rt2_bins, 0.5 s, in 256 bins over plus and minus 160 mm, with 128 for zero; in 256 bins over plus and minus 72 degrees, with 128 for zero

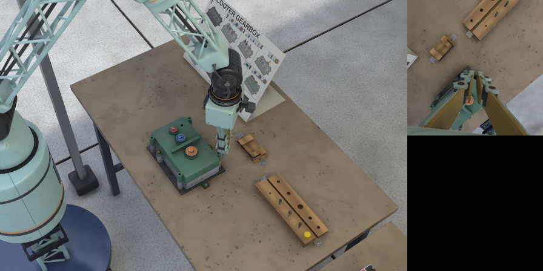R 602 -359 193, 1 -1 -100, -79 -61 0, 7. Camera 6 -1146 1547, 33 50 -80, 84 -55 0

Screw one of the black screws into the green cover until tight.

0 79 207 127 127 128 137 255
